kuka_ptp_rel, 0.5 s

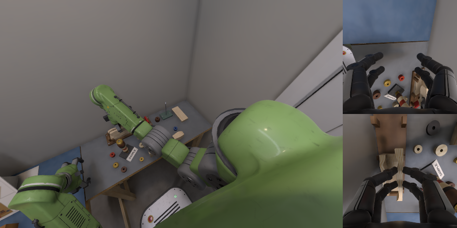R joints -19 19 59 36 115 152 -41, 573 -32 94, 0 -2 -100, -100 6 0, 7, tips 19 -11 146, 18 12 146, -18 11 146, -18 -11 146. L joints 3 -21 35 126 123 144 -64, 445 218 95, 49 3 -87, 87 -9 48, 73, tips 18 45 147, 18 -44 147, -18 -44 147, -18 44 147. Torso joints 670. Base. Camera 96 -44 672, 52 -38 -77, -59 -81 0

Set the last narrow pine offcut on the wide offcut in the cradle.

R: PTP_REL {A1 -1.01, A2 3.15, A3 -4.69, A4 -0.34, A5 2.70, A6 -2.93, A7 3.92}
R: GRIP(0.0)
L: PTP_REL {A1 0.04, A2 0.02, A3 -0.03, A4 -0.02, A5 0.05, A6 -0.02, A7 -0.01}
L: GRIP(73.1)
